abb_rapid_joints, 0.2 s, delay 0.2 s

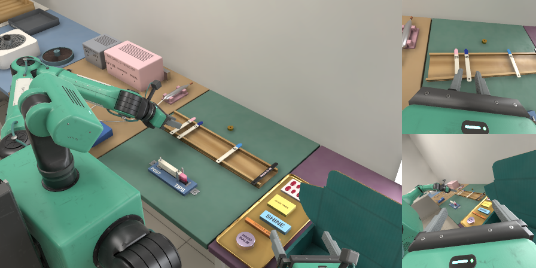R joints -7 42 65 126 -55 88 -14, 342 -440 242, 60 79 -14, 76 -61 -22, 110. L joints 96 61 -99 132 -135 62 71, 574 212 82, 72 -18 -67, -23 -97 2, 30. Torso joints 479. Base. Camera -228 -728 1030, 54 55 -63, 70 -72 -3
T_ROB_R: MoveAbsJ [-6.9,41.5,64.7,126.5,-55.5,88.4,-14.4], vmax, fine, tool0;
T_ROB_R: g_MoveTo 110.0;
T_ROB_L: MoveAbsJ [95.6,61.0,-99.2,131.6,-135.0,62.2,71.1], vmax, fine, tool0;
T_ROB_L: g_MoveTo 29.9;
Set_torso [478.6];
Set_base [0.0,0.0,0.0];

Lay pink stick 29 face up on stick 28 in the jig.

T_ROB_R: MoveAbsJ [-6.9,41.4,64.8,126.5,-55.4,88.4,-14.4], vmax, fine, tool0;
T_ROB_L: MoveAbsJ [92.6,57.5,-99.0,126.5,-139.8,69.9,80.7], vmax, fine, tool0;
Set_base [0.0,0.1,0.0];
